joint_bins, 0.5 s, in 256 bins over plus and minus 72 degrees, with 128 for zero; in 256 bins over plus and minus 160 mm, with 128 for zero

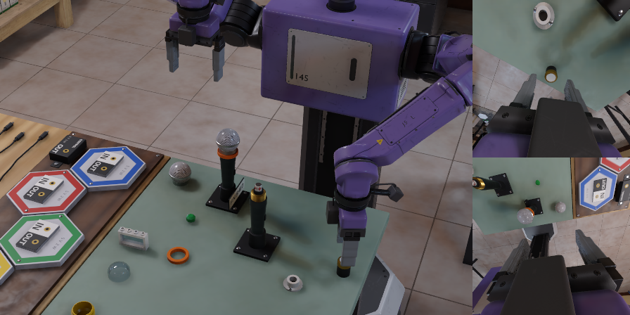R joints 152 61 65 120 -5 -128 102, 358 -229 318, 0 0 -100, 0 -100 0, 94. L joints 128 28 38 101 -39 -68 -1, 508 171 68, 0 0 -100, -92 -39 0, 58. Torso joints 663. Camera 1642 399 1118, -75 -31 -59, -39 92 0

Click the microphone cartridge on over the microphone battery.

128 128 128 128 128 128 128 255 125 127 127 127 125 132 127 120 128
